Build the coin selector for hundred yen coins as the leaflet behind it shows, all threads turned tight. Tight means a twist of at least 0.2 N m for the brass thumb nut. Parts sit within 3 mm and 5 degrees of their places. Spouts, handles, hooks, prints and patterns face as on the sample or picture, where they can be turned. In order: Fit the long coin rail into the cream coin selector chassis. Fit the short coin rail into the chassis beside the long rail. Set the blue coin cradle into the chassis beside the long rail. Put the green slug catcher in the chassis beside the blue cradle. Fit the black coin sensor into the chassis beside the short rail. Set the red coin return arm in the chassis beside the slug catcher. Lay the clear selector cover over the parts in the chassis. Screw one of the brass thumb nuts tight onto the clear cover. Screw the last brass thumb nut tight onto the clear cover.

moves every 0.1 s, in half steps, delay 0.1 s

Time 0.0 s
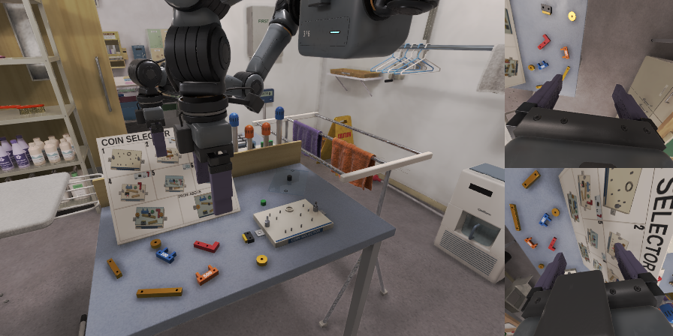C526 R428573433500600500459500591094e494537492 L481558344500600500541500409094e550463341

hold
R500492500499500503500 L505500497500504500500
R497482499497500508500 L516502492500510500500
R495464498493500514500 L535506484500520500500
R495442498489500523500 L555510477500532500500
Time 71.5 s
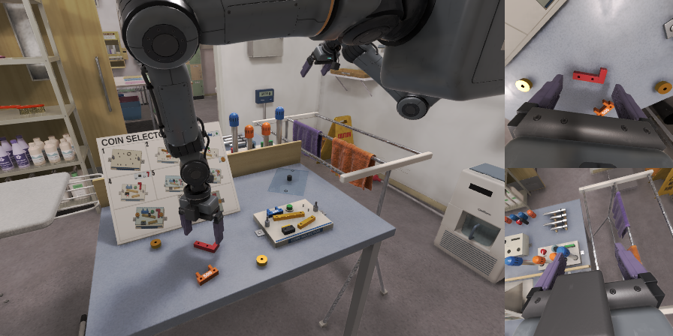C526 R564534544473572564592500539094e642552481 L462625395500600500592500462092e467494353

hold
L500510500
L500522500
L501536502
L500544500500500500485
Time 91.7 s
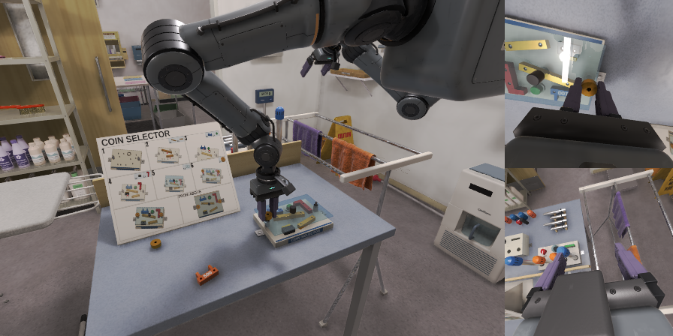C526 R564534544473572564592500539094e642552481 L508623413500600500409500458028e464507373

hold
hold
L500502500500542500500
L500502500500586500500
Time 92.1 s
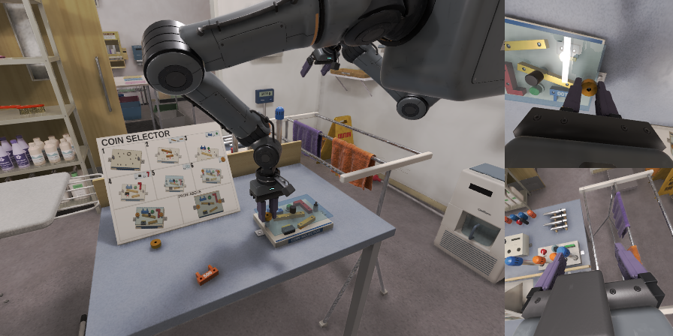C526 R564534544473572564592500539094e642552481 L508623413500600500407500462028e464507373

L500502500500604500500
L500502500500606500500
L500502500500606500500
L500502500500606500500
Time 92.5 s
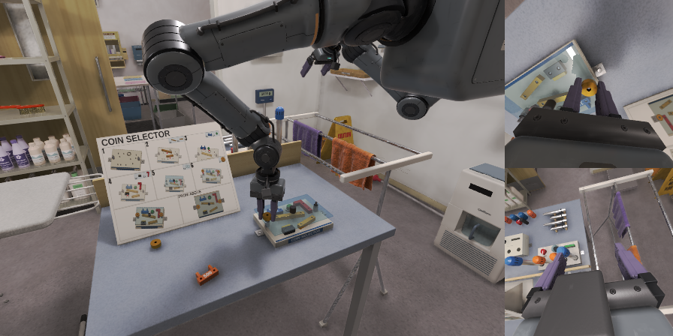C526 R564534544473572564592500539094e642552481 L508624413500600500411500546028e464506373

L500502500500606500500e499496507
L500502500500604500500
L500502500500604500500
L500502500500606500500e497494508
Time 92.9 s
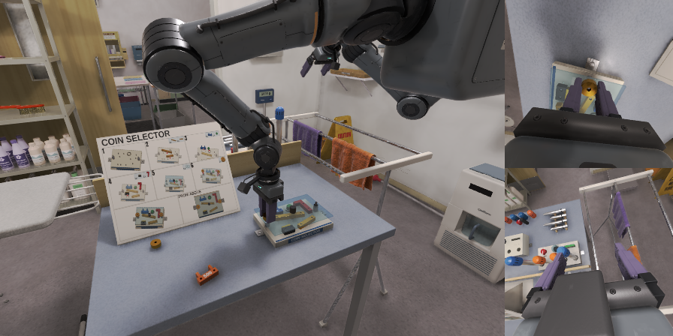C526 R564534544473572564592500539094e642552481 L508624413500600500470500595028e464506374

L500502500500606500500
L500502500500604500500
L500502500500604500500
L500502500500606500500
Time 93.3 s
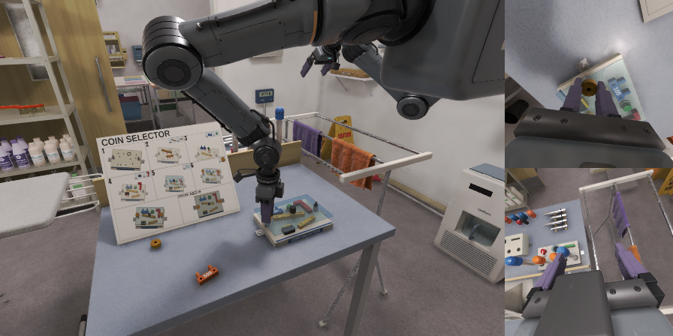C526 R564534544473572564592500539094e642552481 L508624413500600500538500593028e464505375

L500502500500606500500e499494512
L500502500500606500500
L501502502500604500500e500502500
L501502502500604500500
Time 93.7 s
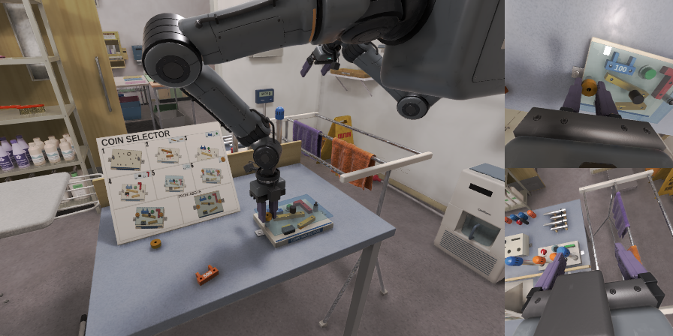C526 R564534544473572564592500539094e642552481 L508624413500600500596500528028e464504376

L501502502500606500500
L501502502500606500500
L501502502501604502500
L501502502501604502500
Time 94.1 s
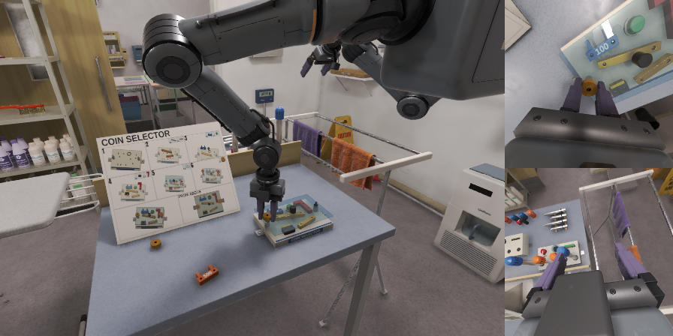C526 R564534544473572564592500539094e642552481 L508624413500600500592500460028e464504376

L501502502500604500500
L501502502500604500500
L501500502501604502500
L501502502501598502510
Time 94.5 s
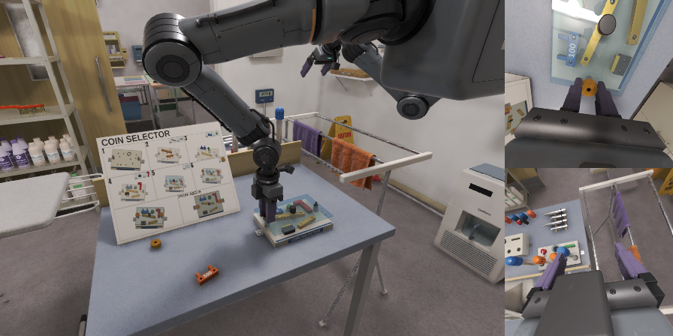C526 R564534544473572564592500539094e642552481 L508624413500600500527500404028e463504377

L503502501500560500509
L503502501500522500500
hold
L500500500501492502500
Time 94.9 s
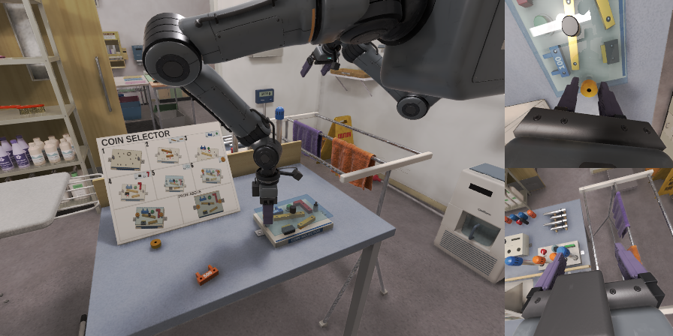C526 R564534544473572564592500539094e642552481 L508624413500600500499500400038e463503378

L497498499501452502500
L499500498500412500500
L500500500500396500500
L500500500502392499500
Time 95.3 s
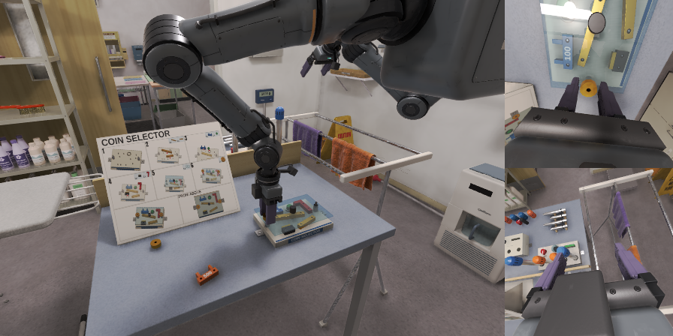C526 R564534544473572564592500539094e642552481 L508624413499600500552500414037e464505376

L500500500502392499500
L500500500500392500500
L501500502500392500500e500502500
L500500500500392500500
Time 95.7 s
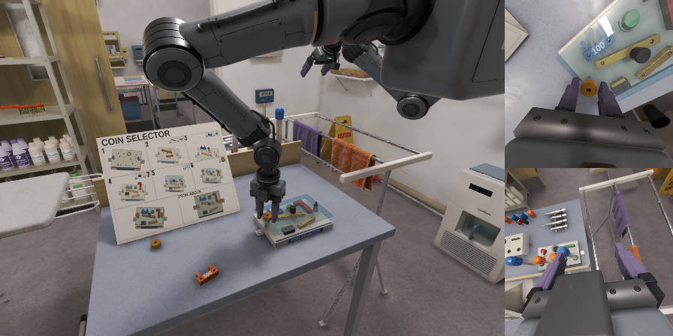C526 R564534544473572564592500539094e642552481 L508624413500600500595501470037e464505374

L500500500500392500500
L500500500500392500500
L500500500500392500500
L500500500500390500500e499500498
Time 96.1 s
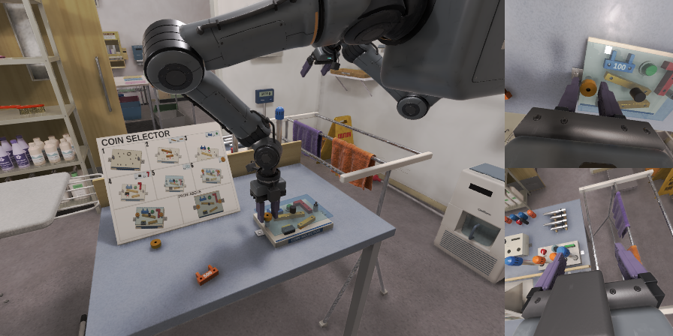C526 R564534544473572564592500539094e642552481 L508624413500600500587500549037e464506374

L500500500502392499500
L500500500502392499500
L499500498500392500500
L500500500500392500500
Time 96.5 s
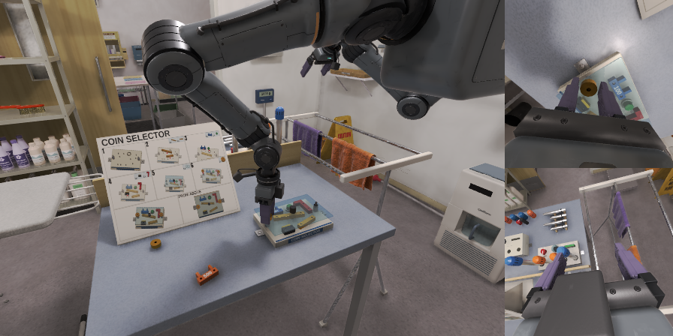C526 R564534544473572564592500539094e642552481 L508624413500600501513500599037e465507372

L500500500500392500500e501502502
L500500500500392500500
L501500502500392500500
L500500500500392500500
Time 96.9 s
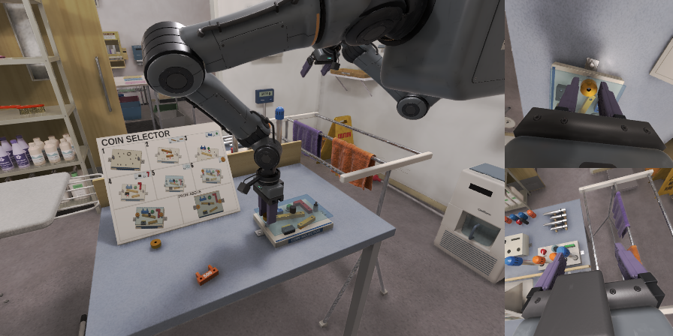C526 R564534544473572564592500539094e642552481 L508624413500600500445499583037e465507372

L500500500500392500500
L500500500500392500500
L500500500500392500500e501502502
L500500500502392499500
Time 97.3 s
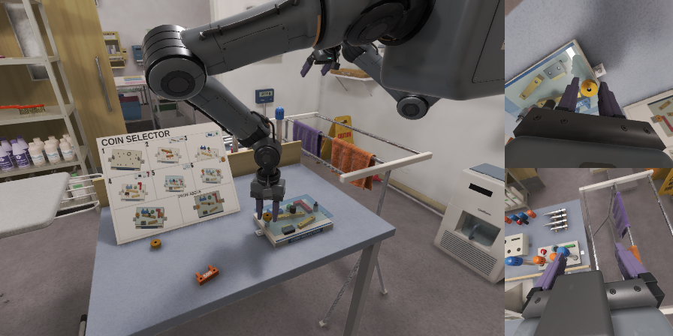C526 R564534544473572564592500539094e642552481 L508624413499600500400499506037e465508371

L500500500502392499500
L499500498499392498500
L500500500500390500500
L501500502500398500500e501502502
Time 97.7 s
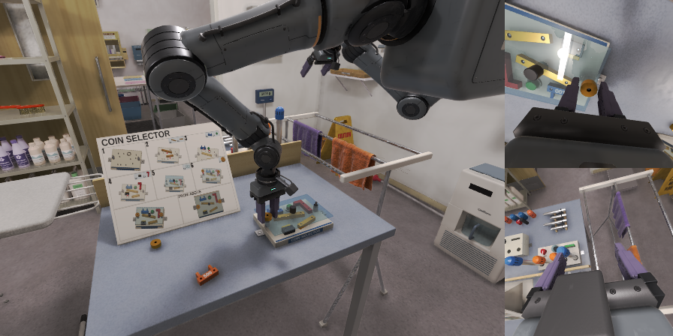C526 R564534544473572564592500539094e642552481 L508624413500600500421500439037e465509369

L501500502500438500500
L498500501500478500500
hold
L500500500500500500463
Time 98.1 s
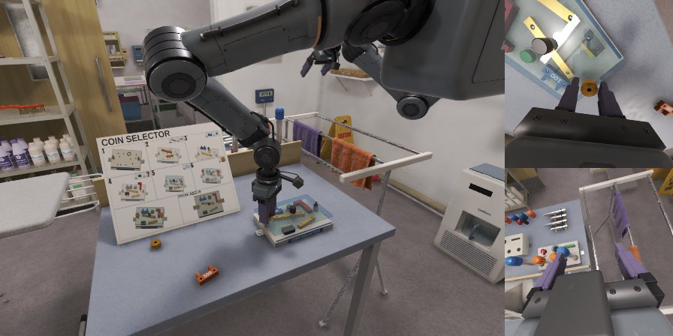C526 R564534544473572564592500539094e642552481 L508624413500600500450500413037e465509370

hold
hold
hold
hold
hold
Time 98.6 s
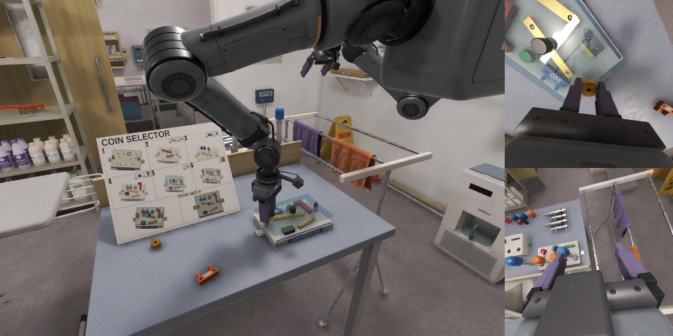C526 R564534544473572564592500539094e642552481 L508624413500600500450500413028e465509370

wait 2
L500500500502546499500
L500500500500592500500
L500500500500608500500
L500500500500608500500e498494505
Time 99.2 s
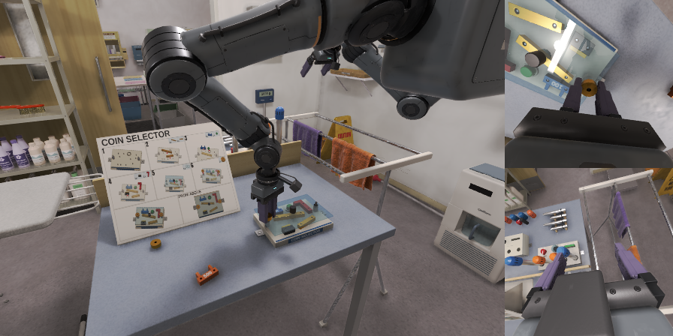C526 R564534544473572564592500539094e642552481 L508624413500600500418500443028e465509370

L500500500500608500500
L500500500500608500500
L500500500500608500500
L500500500500608500500
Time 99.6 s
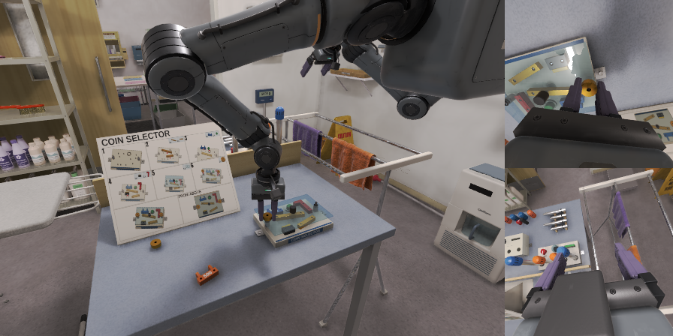C526 R564534544473572564592500539094e642552481 L508624413500600500402500521028e465508370

L500500500500608500500e497494508
L500500500500608500500
L500500500500608500500
L500500500498608501500
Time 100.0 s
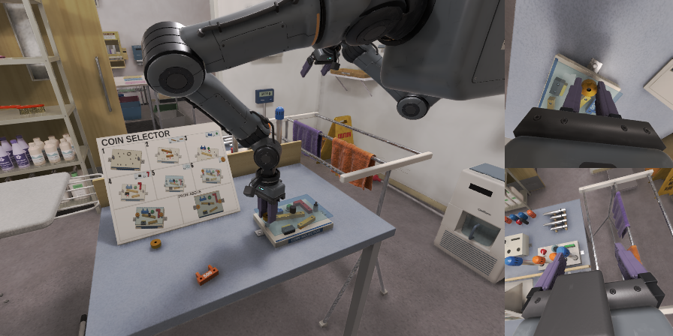C526 R564534544473572564592500539094e642552481 L508624413500600500449500586028e465507371

L500500500498610501500
L500500500500608500500
L500500500500608500500e498494510
L500498500501608502500
